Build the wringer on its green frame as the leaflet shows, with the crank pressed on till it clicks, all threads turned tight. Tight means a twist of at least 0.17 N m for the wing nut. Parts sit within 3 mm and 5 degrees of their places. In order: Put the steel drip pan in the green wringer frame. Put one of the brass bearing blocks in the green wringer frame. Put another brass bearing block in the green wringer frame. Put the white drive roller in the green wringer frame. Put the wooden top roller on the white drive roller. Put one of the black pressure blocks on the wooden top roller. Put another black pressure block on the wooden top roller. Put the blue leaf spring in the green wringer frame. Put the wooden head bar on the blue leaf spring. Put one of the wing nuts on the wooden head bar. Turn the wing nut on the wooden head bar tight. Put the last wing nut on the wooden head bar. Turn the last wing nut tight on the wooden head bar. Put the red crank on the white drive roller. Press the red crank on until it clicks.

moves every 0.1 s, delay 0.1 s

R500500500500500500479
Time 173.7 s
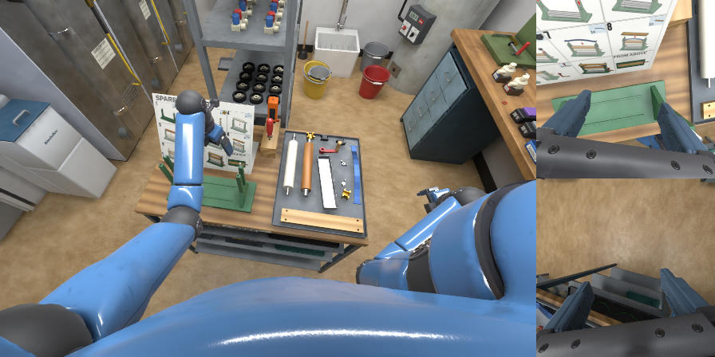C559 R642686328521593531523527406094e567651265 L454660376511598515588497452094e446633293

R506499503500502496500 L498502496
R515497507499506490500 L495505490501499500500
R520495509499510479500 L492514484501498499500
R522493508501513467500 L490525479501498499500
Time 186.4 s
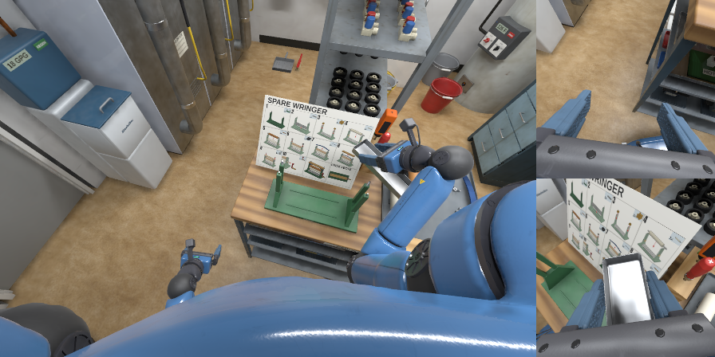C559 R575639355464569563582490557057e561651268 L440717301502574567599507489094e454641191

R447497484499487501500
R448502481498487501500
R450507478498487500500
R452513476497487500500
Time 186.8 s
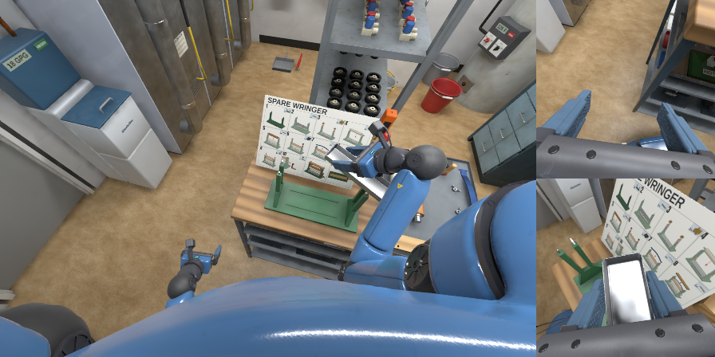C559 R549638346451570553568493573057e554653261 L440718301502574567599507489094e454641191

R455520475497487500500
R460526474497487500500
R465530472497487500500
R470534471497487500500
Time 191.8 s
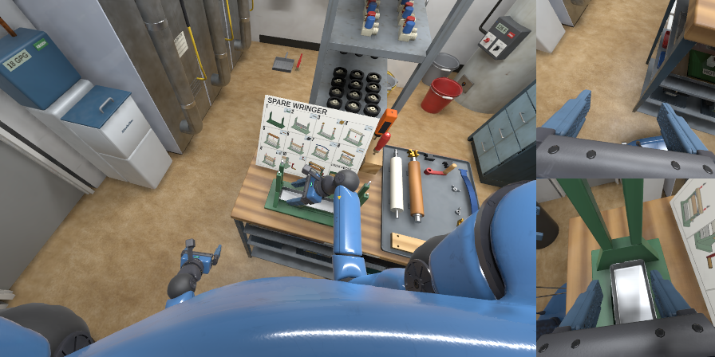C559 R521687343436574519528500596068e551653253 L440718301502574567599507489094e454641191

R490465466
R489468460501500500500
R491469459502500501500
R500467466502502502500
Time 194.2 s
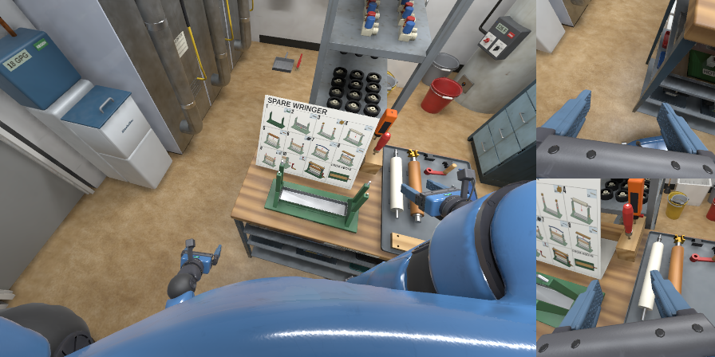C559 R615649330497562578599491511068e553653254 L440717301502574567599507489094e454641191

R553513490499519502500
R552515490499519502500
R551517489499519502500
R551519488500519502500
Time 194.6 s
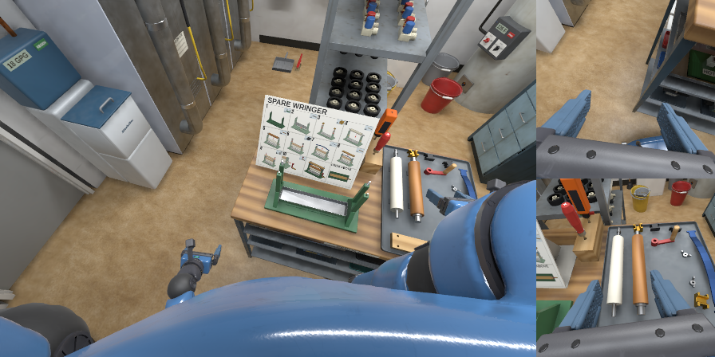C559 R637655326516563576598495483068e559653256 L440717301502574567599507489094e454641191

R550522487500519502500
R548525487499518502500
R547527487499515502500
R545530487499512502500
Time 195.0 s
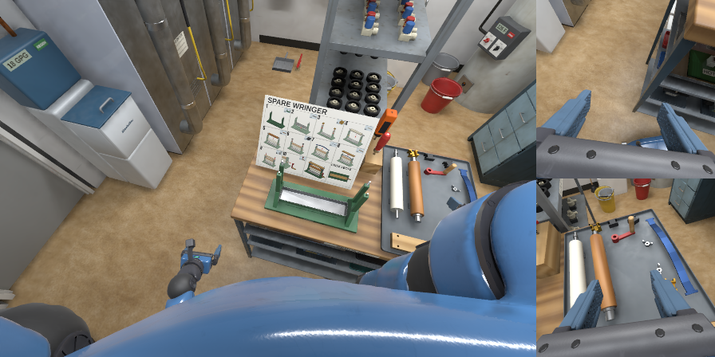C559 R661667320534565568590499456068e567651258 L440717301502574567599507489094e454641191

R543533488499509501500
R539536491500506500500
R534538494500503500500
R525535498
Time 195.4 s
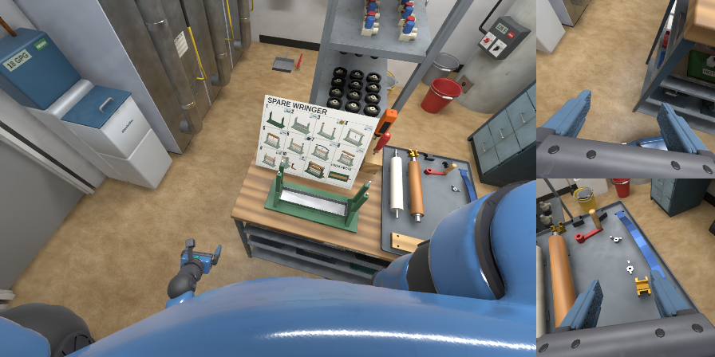C559 R676680317539565565585500448068e574650259 L440717301502574567599507489094e454641191

R516529501499501500500
R508520502
R503509501
hold
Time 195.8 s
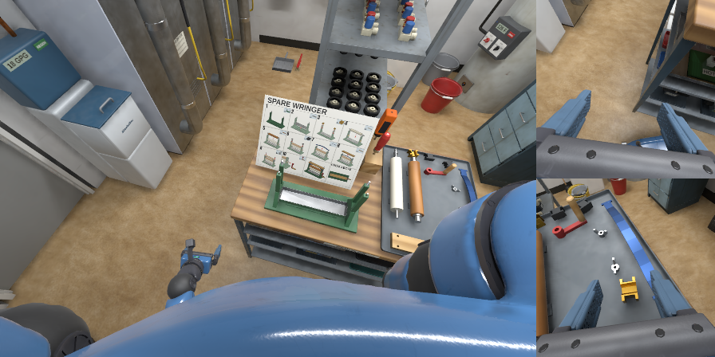C559 R682691317540566564585500447068e581647260 L440717301502574567599507489094e454641191

hold
R500500500500500500474
hold
hold
hold
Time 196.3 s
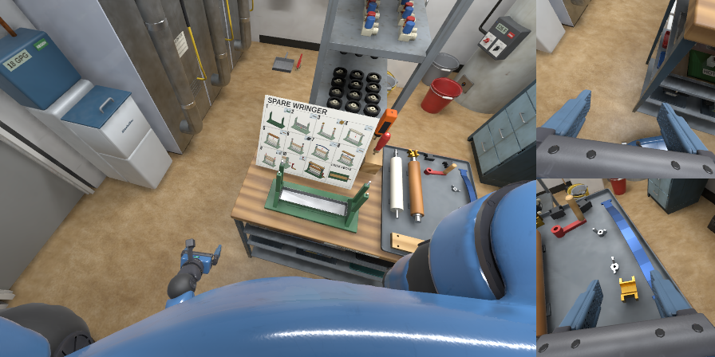C559 R682691317540566564585500447059e581647261 L440717301502574567599507489094e454641191

hold
hold
R500501500
R501507501
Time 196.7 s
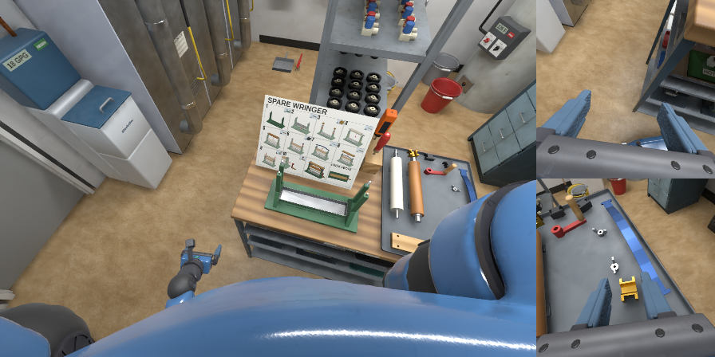C559 R682691317540566564585500447042e581647261 L440717301502574567599507489094e454641191

R501514502
R502518504
R503519505
R503515504
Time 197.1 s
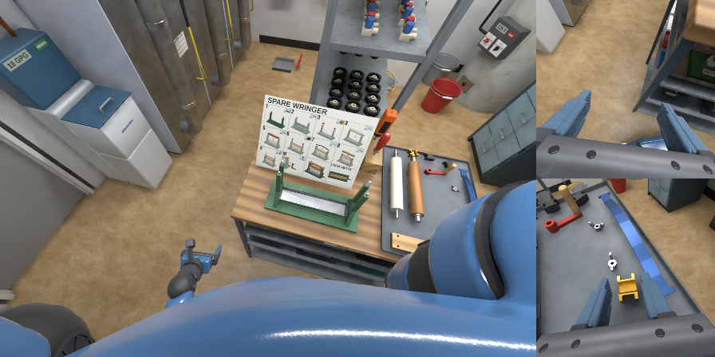C559 R683699319540566564585500447042e584646262 L440717301502574567599507489094e454641191

R502510503
R501505501
R500501500
hold
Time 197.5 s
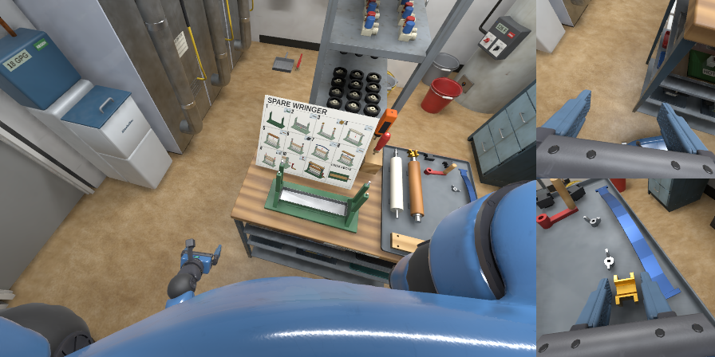C559 R684702319540566564585500447042e585646262 L440717301502574567599507489094e454641191

hold
R500500500500500501460
R500500500500500501460
R500499500500500500460
hold
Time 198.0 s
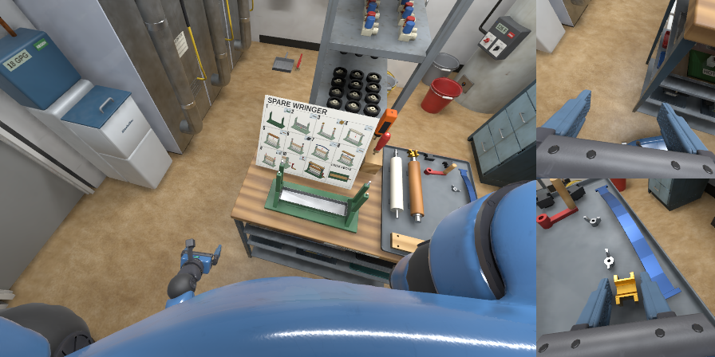C559 R684702319539566564585501447027e585646262 L440717301502574567599507489094e454641191

R500500500500500500473
hold
R500498500
R500488500
R500476501500500498500
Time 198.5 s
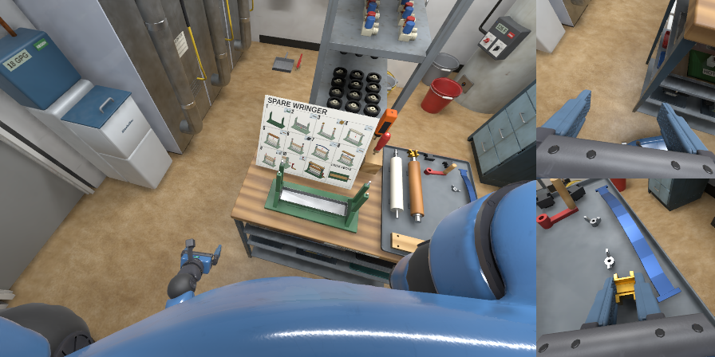C559 R683701319539566564585501447027e585646262 L440717301502574567599507489094e454641191

R498463502502499493500
R495452505505499486500
R485447513509499481500
R475446520512498479500
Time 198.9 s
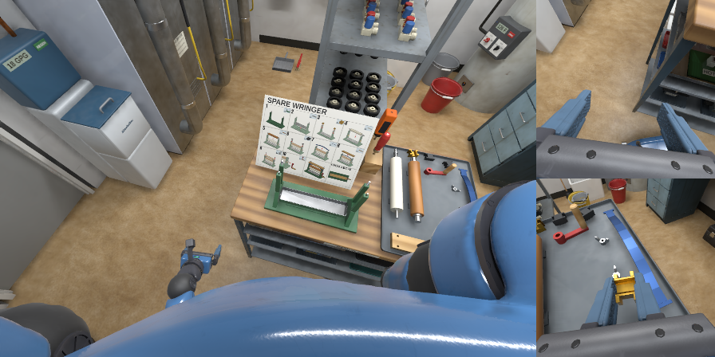C559 R683686321546559566585493448027e578648261 L439717301502574567599507489094e454641191

R469447524514498478500
R467448526517500477500
R466450526518502478500
R465451525518504480500
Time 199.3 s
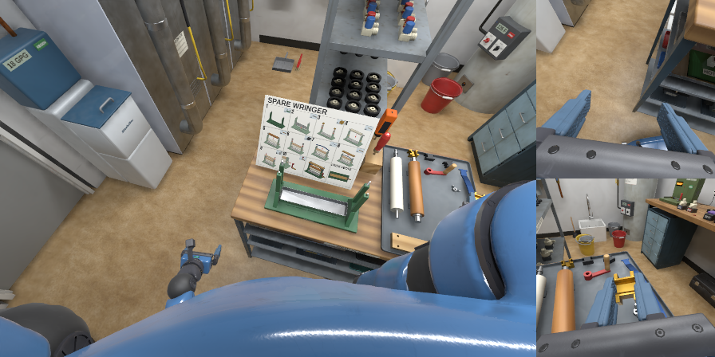C559 R668660332561522576579475444027e557653256 L440717301502574567599507489094e454641191

R463453524518505484500
R460456522517506487500
R457459520515506490500
R455461519514505493500
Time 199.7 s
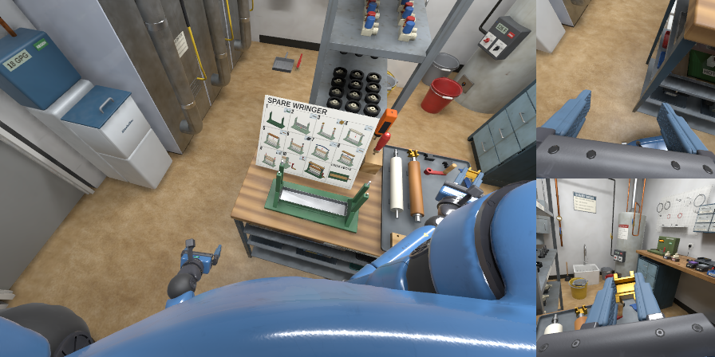C559 R654642341568491573569473433027e549653252 L440717301502574567599507489094e454641191

R451464517513504496500
R448469515513504499500
R445476511511503503500
R443483508508501507500
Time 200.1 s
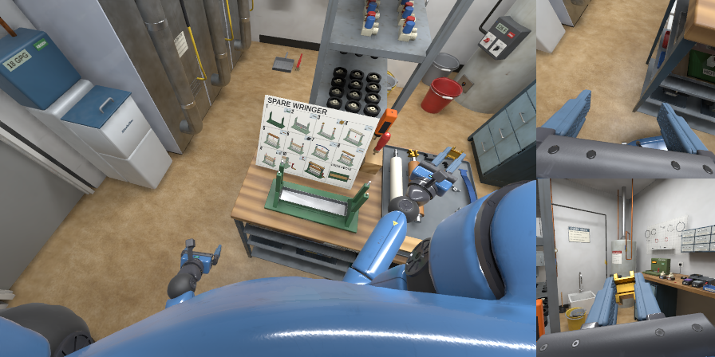C559 R632628348572473564562484423027e545652245 L440718301502574567599507489094e454641191

R441493504504500511500
R440500501500499514500
R440505499496496516500
R440508500493494518500
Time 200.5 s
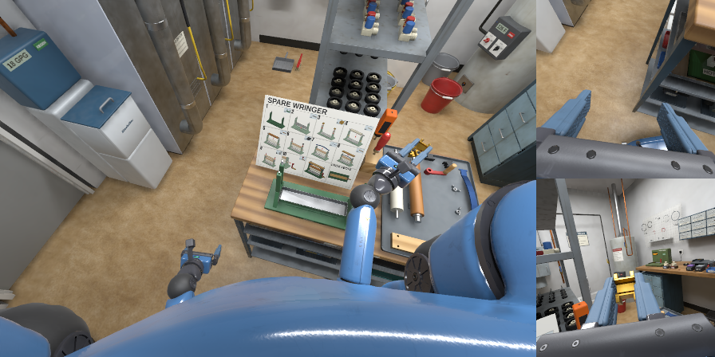C559 R606624350577481561562499422027e548651237 L440718301502574567599507489094e454641191

R439509501489492519500
R438510502486490519500
R437510503483488519500
R436509503481486518500
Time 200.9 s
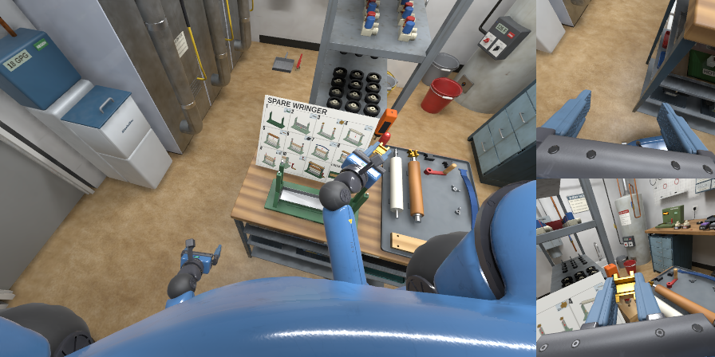C559 R578628350570513570570506429027e554651237 L440717302502574567599507489094e454641191

R435509502479483515500
R435509502479482513500
R436508502482481509500
R436506502485481505500
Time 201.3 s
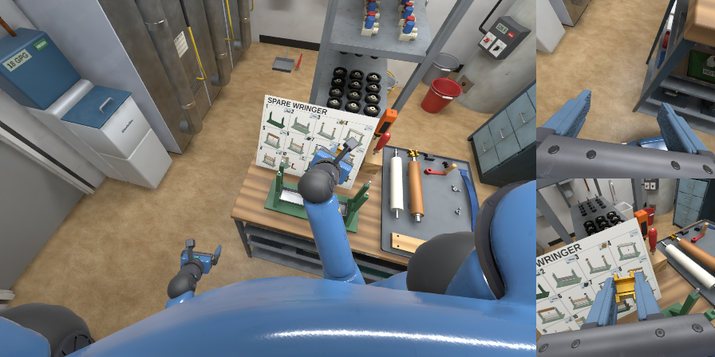C559 R546633350541554574586504450027e550653254 L440717301502574567599507489094e454641191

R436506502489483502500
R439507503494486501500
R447509503497492501500
R459512502
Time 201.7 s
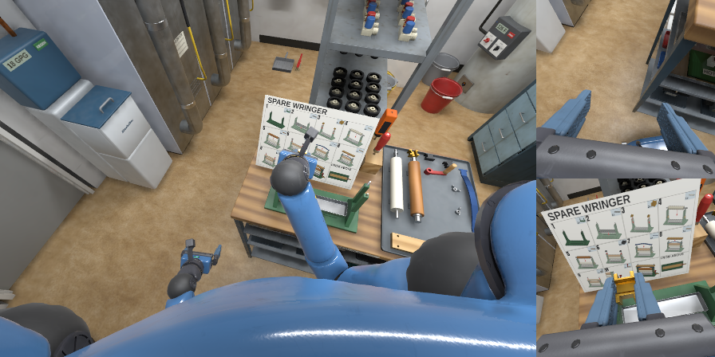C559 R518637350522565572596500472027e543652262 L440718301502574567599507489094e454641191

R477515502501500500500
R492516502
R500510501
R501503501
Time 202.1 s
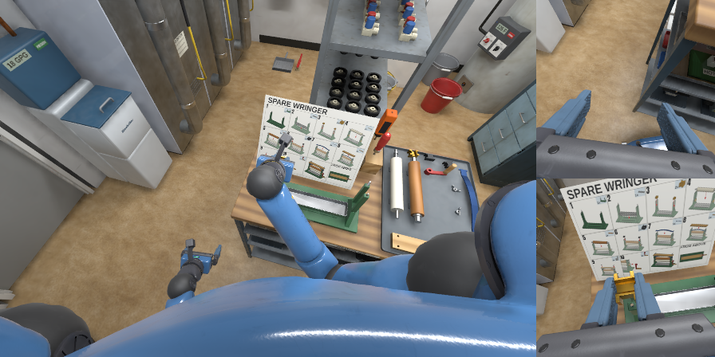C559 R509644350521565573596500472027e543652261 L440718301502574567599507489094e454641191

hold
R500499500500500500500
R500500500
R501504500
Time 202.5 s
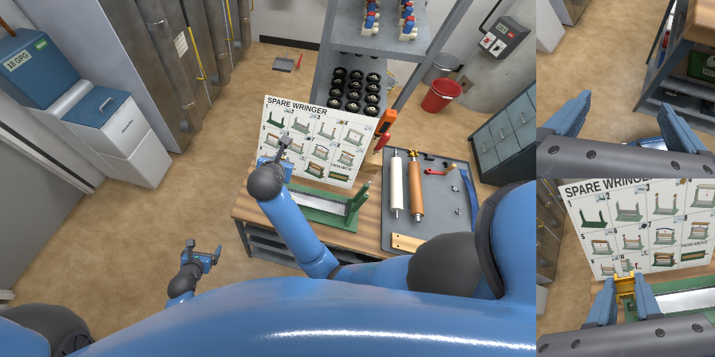C559 R509644350521566573596500472027e543652261 L440718301502574567599507489094e454641191

R501509500499500500500
R501513500
R500514500
R500511500
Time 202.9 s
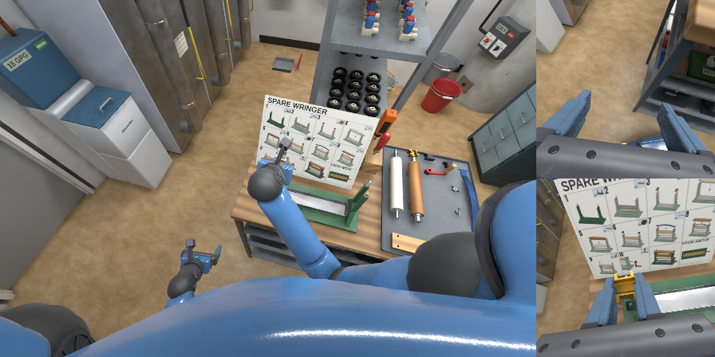C559 R510648351521566572596500472027e544652260 L440717301502574567599507489094e454641191

R500508499
R500506499
R500504500
R500503500
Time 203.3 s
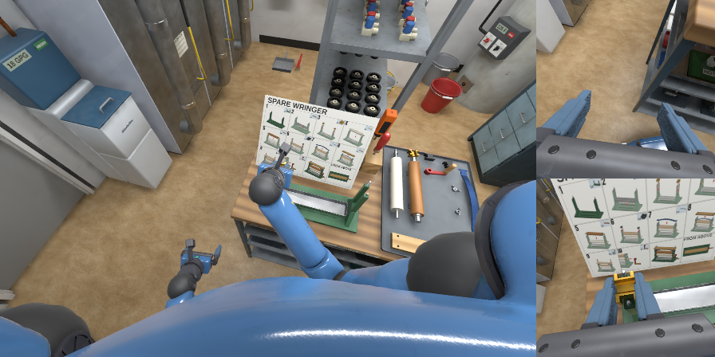C559 R510652350521566572596500472027e546653258 L440718301502574567599507489094e454641191

R500501500
hold
hold
hold
R500507500
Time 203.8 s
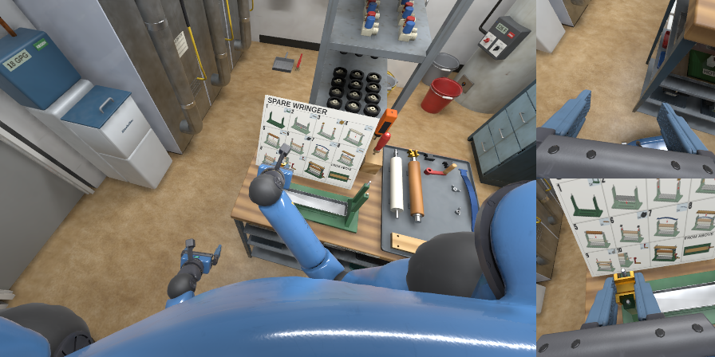C559 R510653351521566572596500472027e546653258 L440718301502574567599507489094e454641191

R500515500
R500524500
R499530500
R499534500
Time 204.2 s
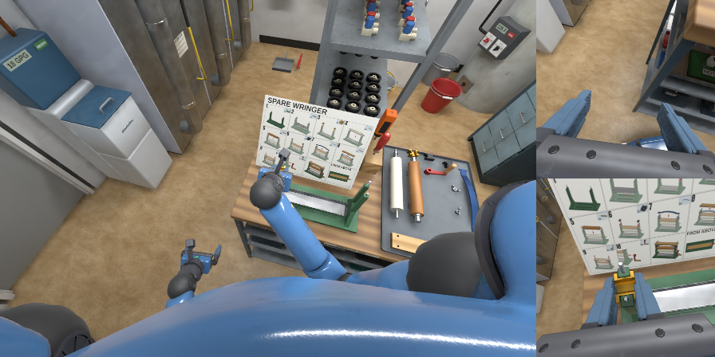C559 R510660351521566572596500472027e548653256 L440717302502574567599507489094e454641191

R499535500
R499532500
R499528500
R499521500
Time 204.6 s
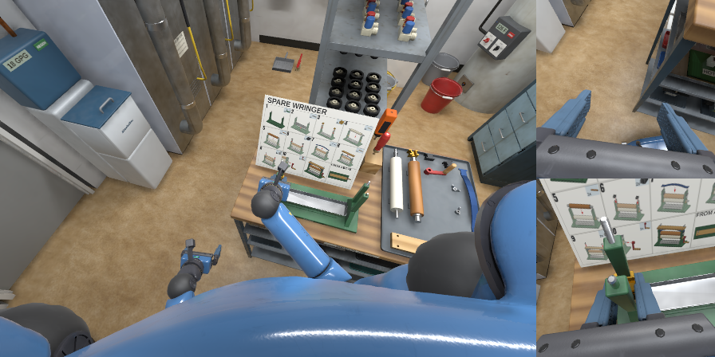C559 R510675351521566572596500472027e551653252 L440717301502574567599507489094e454641191

R500515500
R500507500
hold
R499501500
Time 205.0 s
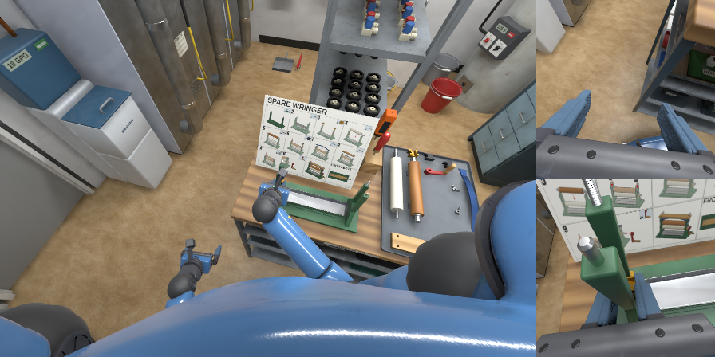C559 R510682351521566572596500472027e552653251 L440717302502574567599507489094e454641191

hold
R499501500500500500515
hold
hold
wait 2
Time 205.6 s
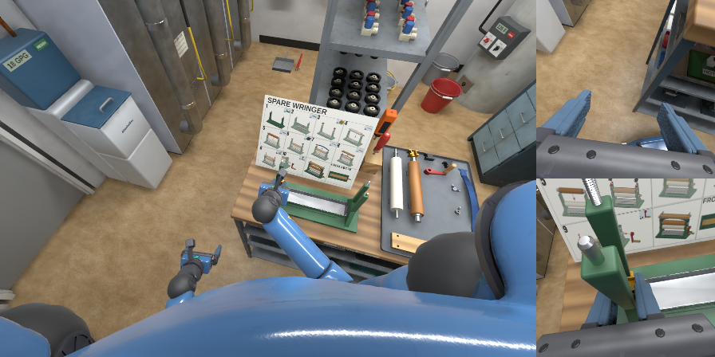C559 R510682351521566572596500472041e552653251 L440717302502574567599507489094e454641191

R500500500
R500499498
R499493492
R496485485
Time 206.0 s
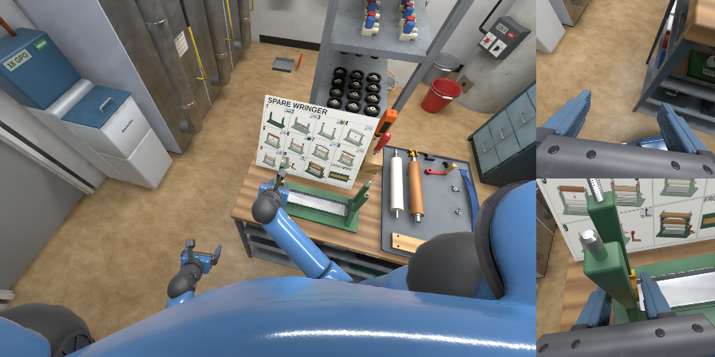C559 R509681349521566572596500472042e553653251 L440717301502574567599507489094e454641191

R492477476501498502500
R491469471503495503500
R496460473510493506500
R504452479516491508500
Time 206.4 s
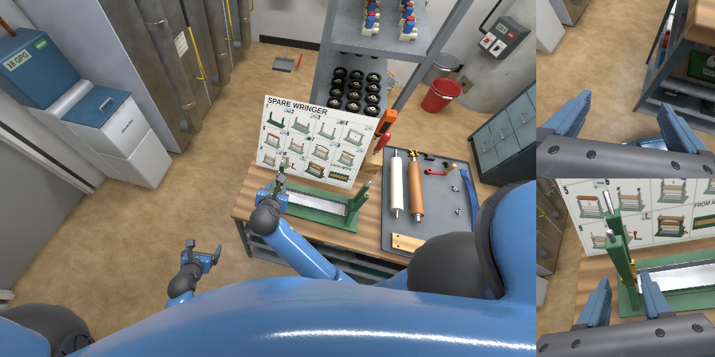C559 R506670339515563576597504477042e557653248 L440718301502574567599507489094e454641191

R516448494522492508500
R526448510527495506500
R533453523530499503500
R535460532530500499500
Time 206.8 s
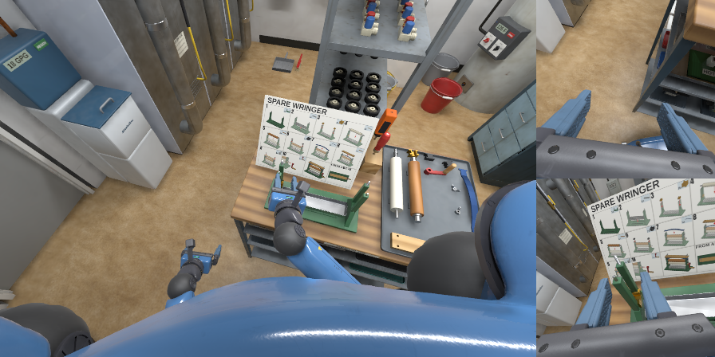C559 R514648339501534594598520491042e572649237 L440717302502574567599507489094e454641191

R535467537528500495500
R536472540526501492500
R536477542522499490500
R535480544518497489500
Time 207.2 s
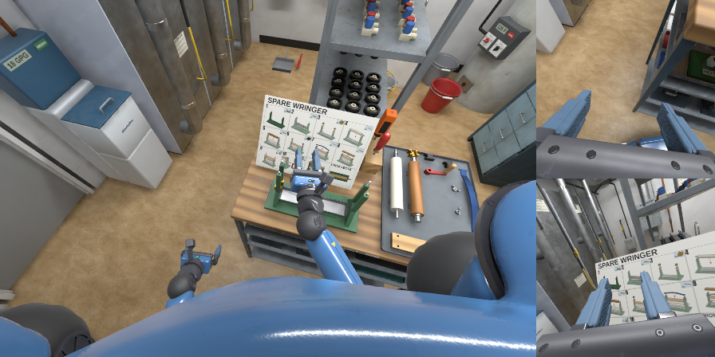C559 R532632358502491600599512500042e562648227 L440717302502574567599507489094e454641191

R535482544515494489500
R537482543512492488500
R539483540509490486500
R539484537505489484500
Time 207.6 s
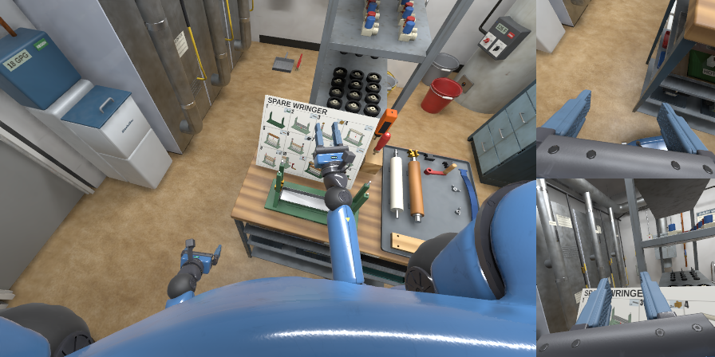C559 R548624376486472595599492512042e550652242 L440718301502574567599507489094e454641191

R540486535501489481500
R542487532497488478500
R543488528492487476500
R543490524488488476500
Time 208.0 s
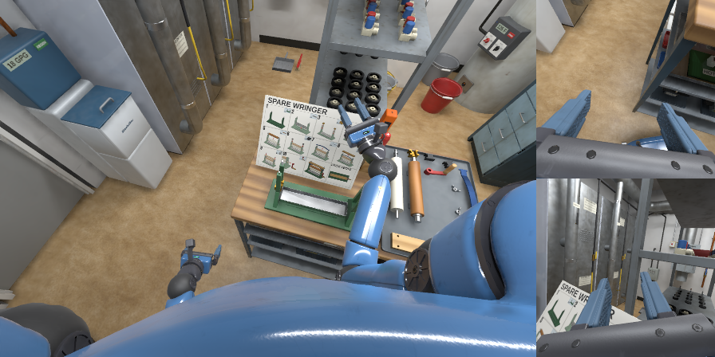C559 R566618391461485591587462531042e558651268 L440717301502574567599507489094e454641191

R543492520483490478500
R543492516480491480500
R542493511477493482500
R541494508474495485500
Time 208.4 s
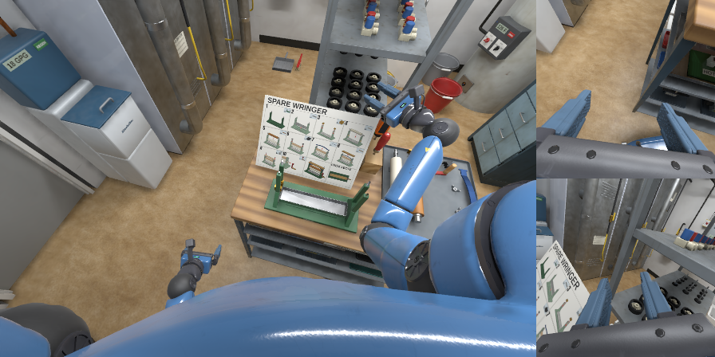C559 R585615399450524583567451555042e576640292 L440717301502574567599507489094e454641191

R541494506472496488500
R542493503471498492500
R546490500471500496500
R548488498472502500500
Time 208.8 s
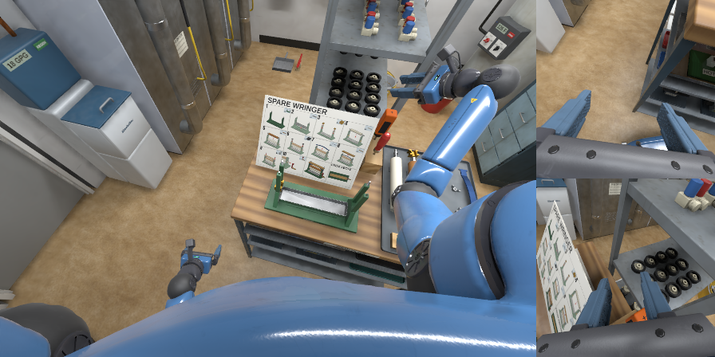C559 R605612400452562562560472575042e593619310 L440718301502574567599507489094e454641191

R549487496476504504500
R548486495481505507500
R548486494488504506500
R547485493
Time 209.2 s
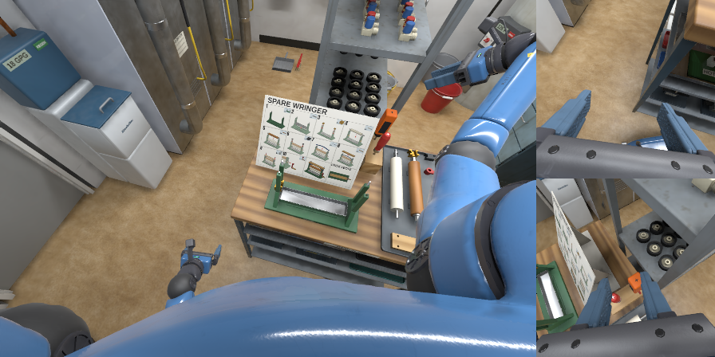C559 R624607399449574545565498576042e604599317 L440718301502574567599507489094e454641191

R542487493
R534490495500500499500
R520495497
R507498499
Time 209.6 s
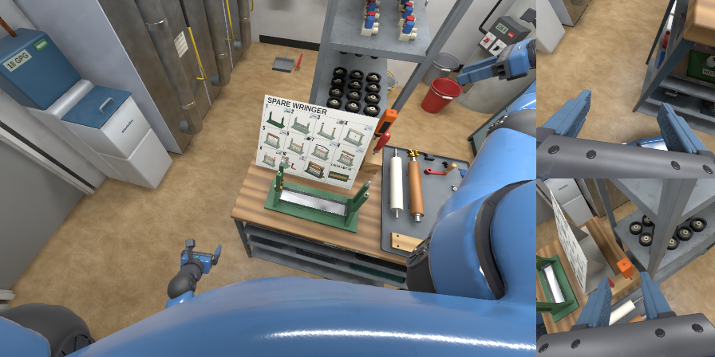C559 R641601396449574544565500576042e614577316 L440717302502574567599507489094e454641191

hold
hold
hold
hold
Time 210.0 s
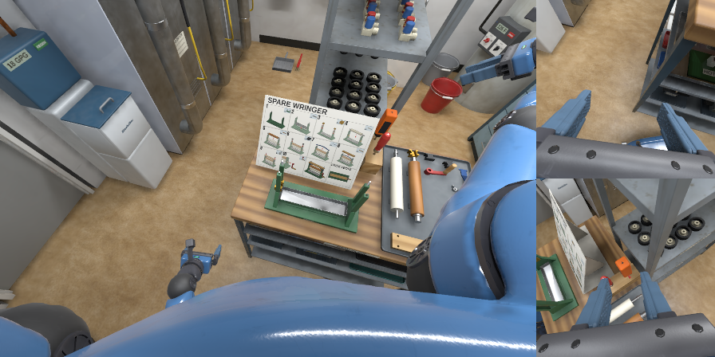C559 R642601396449574544565500576042e616574316 L440718301502574567599507489094e454641191

hold
B499498501
B497495501
B495492502
B494488503
